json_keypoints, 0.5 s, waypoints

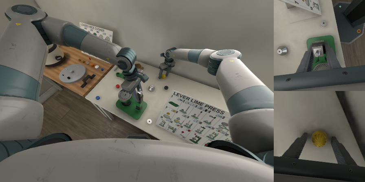R 743 -234 13, 0 0 -100, 44 -90 0, 74. L 387 0 214, -13 -23 -96, -86 51 0, 31. Base. Camera 126 2 703, 53 2 -85, 4 -100 0
{"right": {"points": [743.2, -233.7, 133.2, 722.3, -191.7, 13.3, 763.7, -275.5, 13.1]}, "left": {"points": [403.1, 26.7, 329.9, 365.1, 12.5, 214.1, 408.9, -13.2, 214.0]}, "base": [0.0, 0.0, 0.000]}

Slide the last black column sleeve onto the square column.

{"right": {"points": [743.7, -234.1, 133.7, 731.5, -210.0, 13.7, 755.3, -258.0, 13.6]}, "left": {"points": [402.6, 25.6, 327.8, 358.9, 16.3, 211.6, 415.8, -17.0, 211.6]}}
